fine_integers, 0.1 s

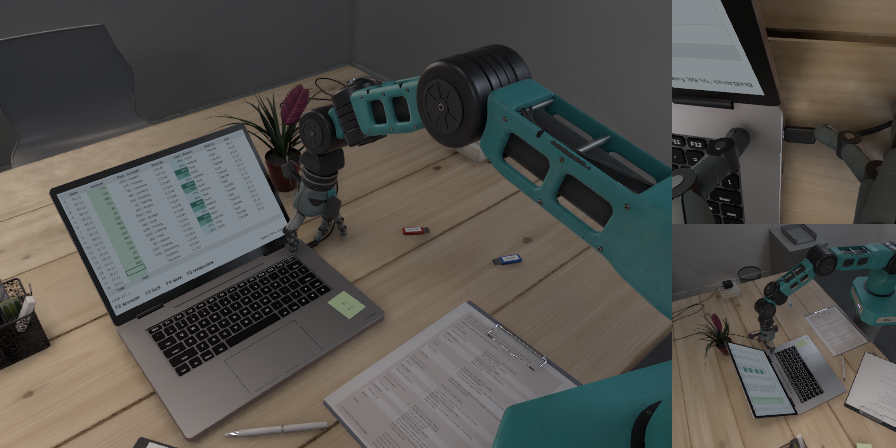R 622 262 20, -1 19 -98, 46 -87 -17, 44, tips 0 -31 121, 19 74 118, 0 27 123, -19 76 116. Camera -127 442 676, 74 -23 -63, -29 -96 1
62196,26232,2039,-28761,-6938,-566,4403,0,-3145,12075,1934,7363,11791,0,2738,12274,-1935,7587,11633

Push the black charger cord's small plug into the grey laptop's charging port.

61940,26289,984,-28969,-6966,-537,2905,0,-2645,12075,1935,7634,11580,0,2074,12163,-1935,7636,11633
